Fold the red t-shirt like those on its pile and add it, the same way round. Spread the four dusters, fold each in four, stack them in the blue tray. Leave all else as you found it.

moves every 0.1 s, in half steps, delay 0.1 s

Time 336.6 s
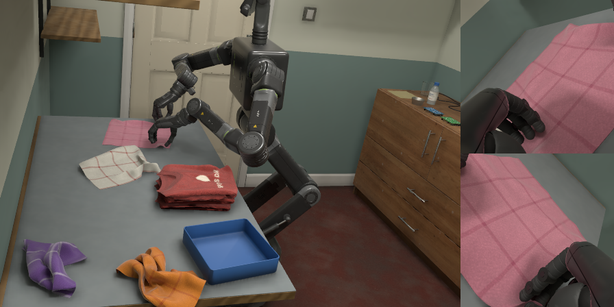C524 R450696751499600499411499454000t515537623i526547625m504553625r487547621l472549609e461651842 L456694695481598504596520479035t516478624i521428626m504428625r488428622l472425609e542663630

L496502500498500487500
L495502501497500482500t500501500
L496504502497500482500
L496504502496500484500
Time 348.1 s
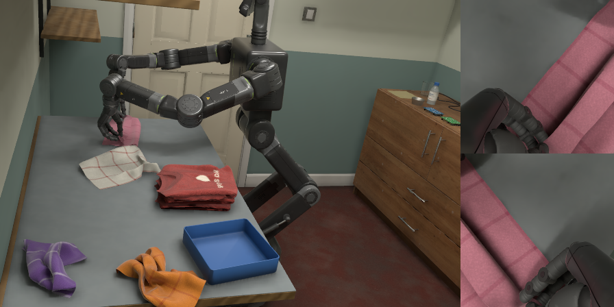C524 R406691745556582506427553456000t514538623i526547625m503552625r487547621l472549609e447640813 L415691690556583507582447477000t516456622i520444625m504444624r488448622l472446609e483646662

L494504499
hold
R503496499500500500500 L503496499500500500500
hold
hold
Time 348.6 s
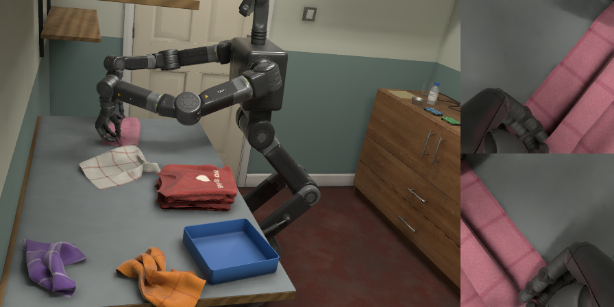C524 R405692745558581506428554456000t514538623i526547625m503552625r487547621l472549609e447640812 L414692690556582508581446477000t516456622i520444625m504444624r488448622l472446609e482646663

hold
L502498501
Rt503515495i494493497m501497498r500503501l499503501 L502496501t501490496i500507497m500502499r500498500l500498501
R502496501t502501499i495506501m501508500r500509501l498512502 L502494501t500504501i500496500m500493501r500491501l498490501
R500494500t502485501i497521502m501516500r499525501l499524501 Lt499521503i500484501m500482501r500480501l499482501
R500492500t503478502i500525501m500519500r500526500l501524500 L502492501t499527503i500480501m500485501r500477500l501480500
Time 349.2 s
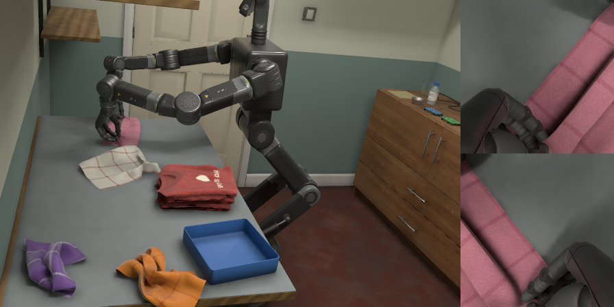C524 R405692745558581506428554456000t512539623i522551626m504556625r487553622l471556611e447640812 L414692690556582508581446477001t516457622i521442625m504441625r488443622l471440610e482645664

R502490501t501479502i499521500m500514500 L503492499t499523502m500486500r500484499l501486499
R502488501i499513499m500511500r501510499l502508499 L500488500t500511500r500492499l501492499
R499488502t500496500l501505499 L500488500
R498488499 L498488499
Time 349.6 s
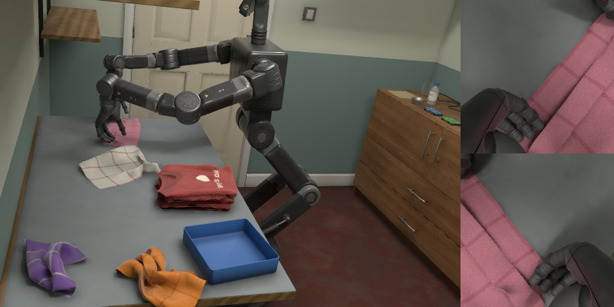C524 R405690745558581506428554456043t515517625i521575626m504574625r487577622l472577610e447639812 L413690690556582508581446477044t515483625i521423626m504424625r488423622l472422609e482644664

R498488499 L498490499
R498488499 L498488499
R498484499499500502500t500501500 L499484502499500502500
R497478501499500506500 L497478501499500506500
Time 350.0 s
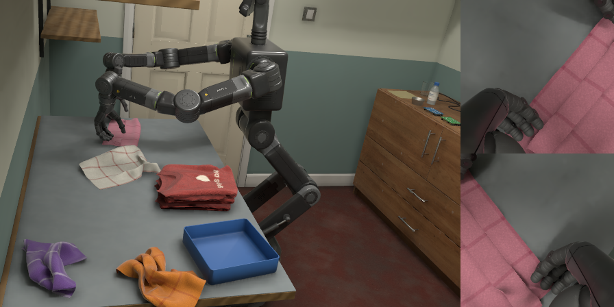C524 R404689745558581506428554456046t515516625i521577626m504577625r488578621l473579609e446638811 L413689690557582508581446477045t515483624i521423626m504424625r488423622l472421609e481644664

R496474500499500509500e498482508 L496474500499500509500
R496474500499500509500 L497472498498500511500
R496472500498500511500 L497472498498500511500
R496474500498500511500 L496474500499500509500
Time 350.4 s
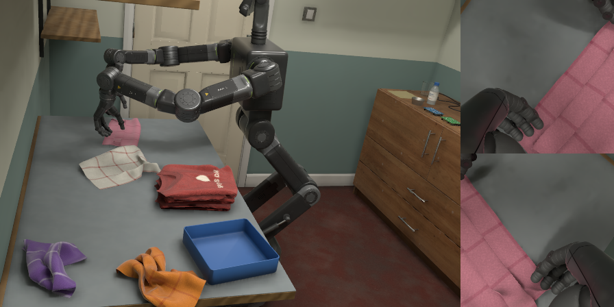C524 R403684744554584505426550456045t515517625i521577626m504577625r488578621l473579609e446635813 L411684690552585507584451477045t515483624i521423626m504423625r488423622l472421609e482643662

R496472500498500511500 L496474500498500511500
R498474499499500513500 L498472499499500513500
R500472500498500515500 L501472498498500515500
R502472501497500517500 L502472501497500517500
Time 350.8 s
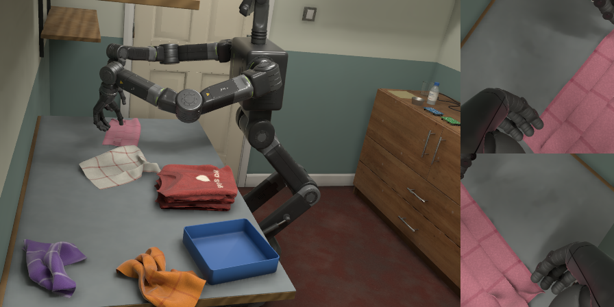C524 R401679744545589504421542455045t515517625i521577626m504577625r488578621l473579609e446633816 L410679689544590506588458477045t515483624i521423626m504423625r488423622l472421609e483642659

R502472501497500517500 L502472501497500517500
R503472499498500515500 L502474501500500516500e512498479
R503478499499500513500 L503478499500500512500
R503488499 L503488499
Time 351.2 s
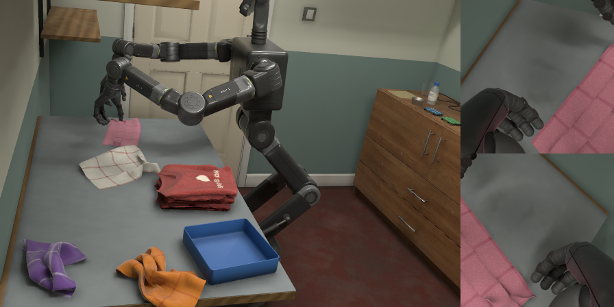C524 R401674744535594503417532455045t515517625i521577626m504577625r488578621l473579609e446632820 L410674689533594505592468478045t515483624i521423626m504423625r488422622l472421609e486642654

L502496501499500502500
hold
hold
hold
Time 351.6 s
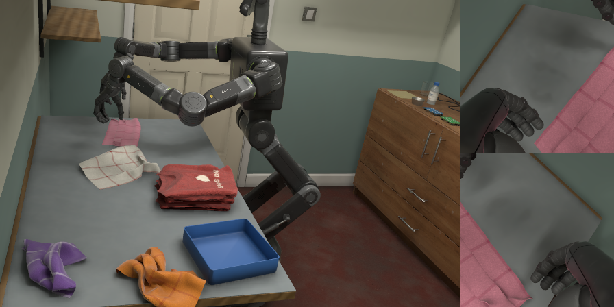C524 R401673744533594503416531454045t515517625i521577626m504577625r488578621l473579609e446632820 L409673689532595505593470478045t515483624i521423626m504423625r488422622l472421609e486643654

hold
L504498500
R503498502
hold
L503496499
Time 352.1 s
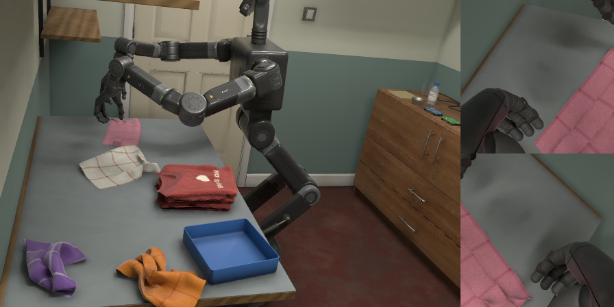C524 R401673744533594503417531454045t515517625i521577626m504577625r488578621l473579609e446632821 L410673689532595505593470478045t515483624i521423626m504423625r488422622l472421609e486643654

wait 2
R505498496499502506500t500498500i500502500m500502500r500502500l500502500 L503498502500498507500t500502500i500498500m500498500r500498500l500497500
R511496490497502512500t500492500i500507500m500508500r500507500l501504500 L505498503500498512500t500508500i500493500m500492500r500493500l500492500
R514498488495502516500 L508500502500498516500r500493500
R515498486494502518500l500504500 L508498502500498519500l501496500
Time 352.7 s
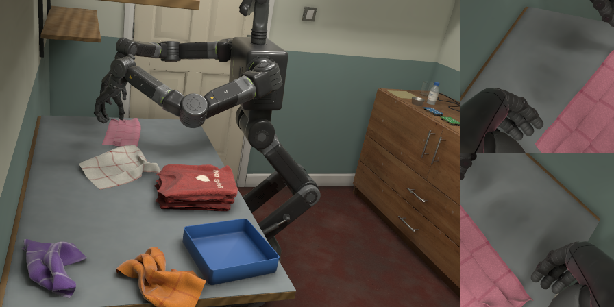C524 R402673743528596502415526455053t515513625i521581626m504581625r488582621l473582609e447633822 L410673690527596505594474479054t515487625i521419626m504419625r488418622l472415610e489645652

R515502486495502520500l499504500 L509500501499498521500l501499500
R515502486496504523500 L510502503500500523500
R514504488496504523500 L510506503500500523500
R514506488493504524500 L510506503499498525500
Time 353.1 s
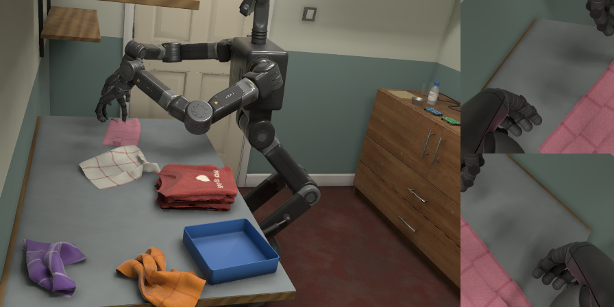C524 R404674740513599498411511456060t515509625i521584626m504584625r488585621l472587609e448635825 L411674690512599505597489480060t515491624i521416626m504416625r488415622l473413609e495650647

R515510490493504524500 L510508503501498526500
R514512492495504525500e506514513 L510512503501498526500
R514514492494504526500 L510514503501498526500
R514514492494502526500 L510514503501498526500
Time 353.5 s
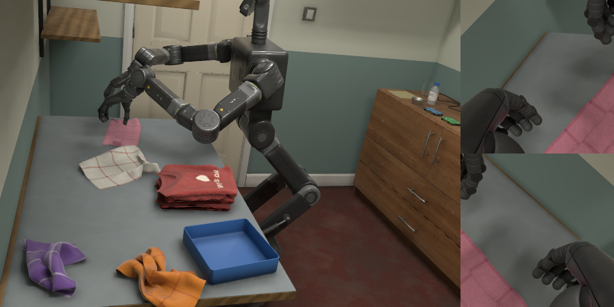C524 R406676738496600494409494459060t515509625i521584626m504584625r488585621l472587609e450638828 L412676691494600505598507481060t515491624i521416626m504416625r488415622l473413609e503656644

R512516495494502526500 L511516502501498526500
R511518497495504525500 L512518503499498525500
R510524499494504518500 L510524503499498518500
R509530501496502511500 L507530504500500512500
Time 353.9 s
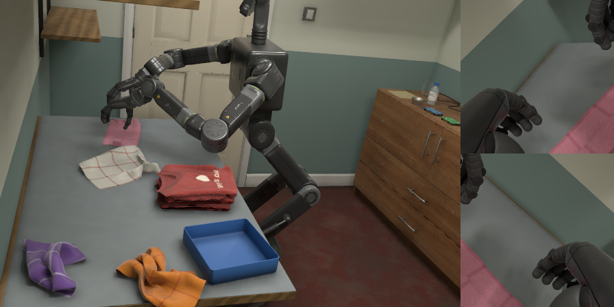C524 R407679736480597490411478461060t515509625i521584626m504584625r488585621l472587609e451643829 L413679691478597505596523482060t515491624i521416626m504416625r488415622l473413609e509661642

R505540503 L506538501
R503544502 L506544501
R497538501e505512496 L500540500
R492530498 L495532501
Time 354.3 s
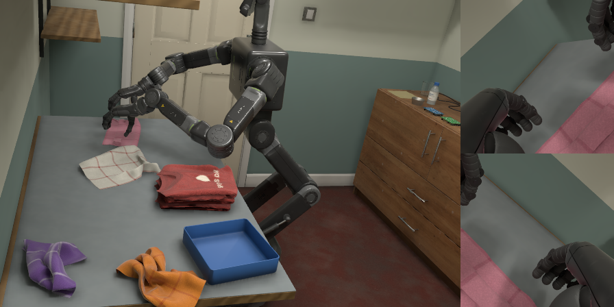C524 R408687737475596489412473462060t515509625i521584626m504584625r488585621l472587609e454648830 L414687691473596505595527482060t515491624i521416626m504416625r488415622l473413609e514665642

R493516500 L494518499
hold
hold
hold
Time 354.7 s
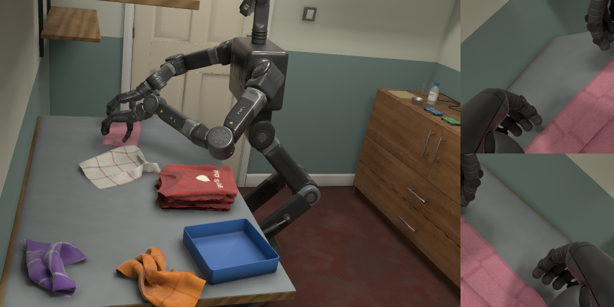C524 R406691736475596489412473462060t515509625i521584626m504584625r488585621l472587609e454649830 L412692691473596505595527482060t515491624i521416626m504416625r488415622l473413609e514667643

hold
hold
R500498500 L500498504499498502500
R498498499502500501500 L496500507
R496498500 L494502510
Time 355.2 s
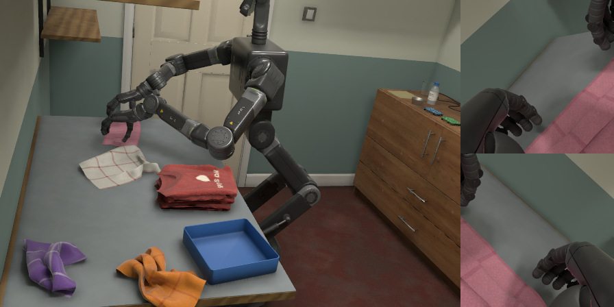C524 R406691736475596489412473462060t515509625i521584626m504584625r488585621l472587609e454649829 L412692692472596505594528483060t515491624i521416626m504416625r488415622l473413609e514667644

R496498500 L491502507
R493498500 L491498504
R489498498 L489496503
R488498497 L488496500
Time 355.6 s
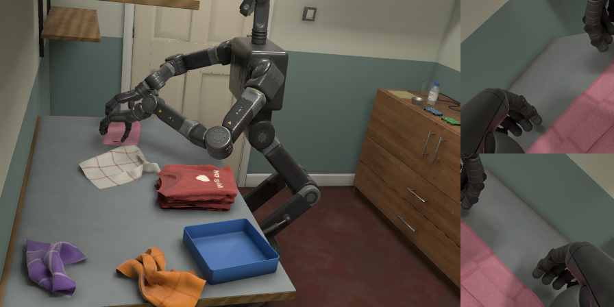C524 R404692736475596490412473462060t515509625i521584626m504584625r488585621l472587609e454649829 L410692692472596505595528483060t515491624i521416626m504416625r488415622l473413609e513667645

R488496497499498502500 L487498499
R488494500 L485494498e487490499
R488492500 L487492499
R488490500 L487488499
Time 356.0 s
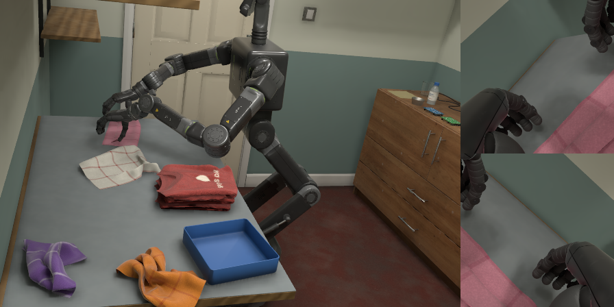C524 R401691736474596489412472461060t515509625i521584626m504584625r488585621l472587609e453648828 L407692692472596505594528483060t515491624i521416626m504416625r488415622l473413609e510666646

R489490498 L489490498
R489490498 L488490497
R489492498 L488490500
R488492500 L488490500
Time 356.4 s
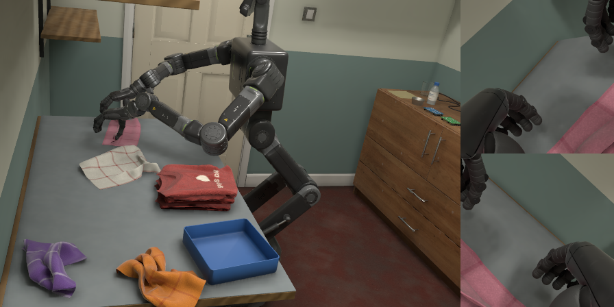C524 R399690735474596489412472461060t515509625i521584626m504584625r488585621l472587609e453647827 L404690692472596505594528483060t515491624i521416626m504416625r488415622l473413609e507665647

R490492501 L491492499
R491492499 L491492499
R494492499 L494492499
hold
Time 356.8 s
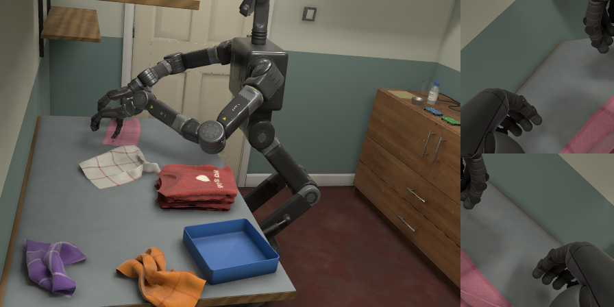C524 R396689735474596489412472461060t515509625i521584626m504584625r488585621l472587609e452647827 L402689692473596505595528483060t515491624i521416626m504416625r488415622l473413609e506664647

L500496500
hold
hold
R500498500
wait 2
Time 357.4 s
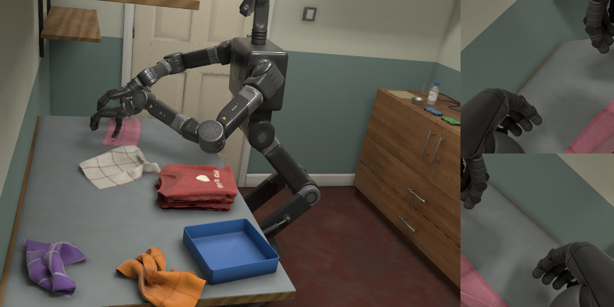C524 R396688735474596489412472461060t515509625i521584626m504584625r488585621l472587609e452647827 L401689692472596505594528483060t515491624i521416626m504416625r488415622l473413609e506664647

hold
L496490500
L491482499
L491474499
L497472498
